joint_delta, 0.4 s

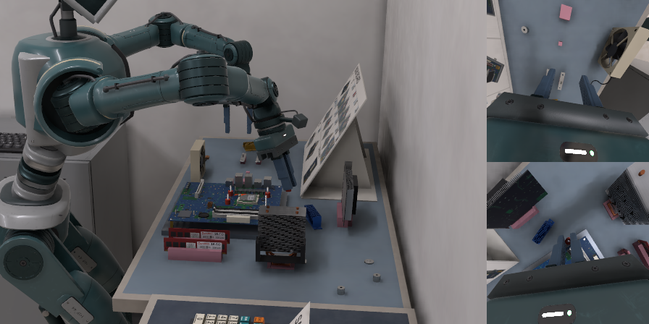R joints 113 42 -120 109 -98 76 -75, 490 -228 120, 27 -22 -94, -63 -78 0, 11. L joints 100 45 -101 105 96 -85 -48, 453 189 125, 1 1 -100, -96 28 0, 48. Torso joints 344. Base. Camera 101 -1721 708, 18 93 -33, 98 -19 0

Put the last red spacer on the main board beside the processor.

R452387523526479504631489 B500500500
